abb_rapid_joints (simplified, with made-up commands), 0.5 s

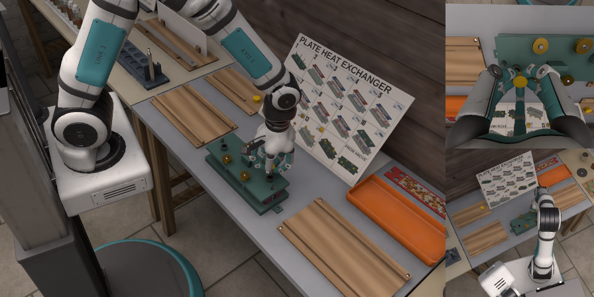R joints 17 19 122 1 39 -67, 477 -129 114, 0 1 -100, 66 75 0, 22, tips 0 -18 146, 18 -6 146, 12 16 146, -10 16 146, -17 -5 146. Torso joints 667. Base. Camera 50 -701 886, 31 63 -71, 90 -43 2
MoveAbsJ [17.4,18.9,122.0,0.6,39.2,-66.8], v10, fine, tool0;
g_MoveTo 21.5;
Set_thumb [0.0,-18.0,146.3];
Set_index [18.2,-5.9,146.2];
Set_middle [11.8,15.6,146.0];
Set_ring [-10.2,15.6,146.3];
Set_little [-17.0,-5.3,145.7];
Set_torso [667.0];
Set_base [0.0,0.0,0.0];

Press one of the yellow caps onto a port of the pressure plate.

MoveAbsJ [18.2,20.3,121.9,-0.2,37.9,-68.5], v30, fine, tool0;
g_MoveTo 6.5;
Set_thumb [0.0,-10.5,142.3];
Set_index [8.3,1.3,140.2];
Set_middle [7.8,5.7,141.0];
Set_ring [-4.3,6.6,140.3];
Set_little [-11.0,-4.3,142.7];
Set_base [0.0,0.1,0.0];
